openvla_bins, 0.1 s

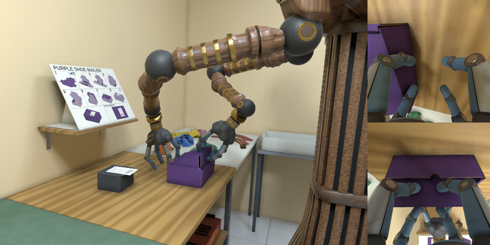R 107 141 1303, -60 73 33, -75 -38 -54, 61, tips 0 -40 178, 41 -2 177, -1 40 177, -40 2 177. L -93 201 1359, 21 96 19, -89 27 -37, 90, tips 0 54 179, 55 0 179, 0 -55 179, -55 0 179. Base. Camera 471, 3 -99 -16

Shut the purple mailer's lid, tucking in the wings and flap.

130 128 127 123 129 115 77 128 128 128 128 128 128 128 128 128 128 128 128 128 128 128 128 128 128 117 128 128 128 128 128 128 128 128 128 128 128 128 128 128 128
